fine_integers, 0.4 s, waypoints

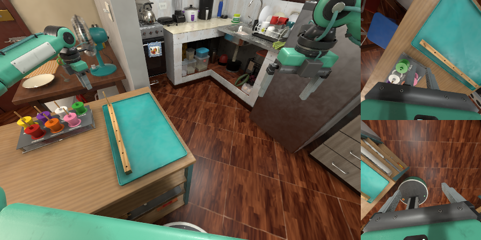R 522 -247 325, 0 0 -100, 0 -100 0, 110. L 662 532 198, -1 0 -100, -46 -89 1, 27. Base. Camera 135 11 578, 68 9 -72, 13 -99 0
52171,-24699,32489,31399,-9,-29,11000,66196,53173,19783,30444,-7470,-133,2667,0,0,0

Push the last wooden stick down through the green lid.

52163,-24785,32465,31411,-11,-16,11000,70576,49855,15940,30556,-7392,-128,2677,-6,-48,-6
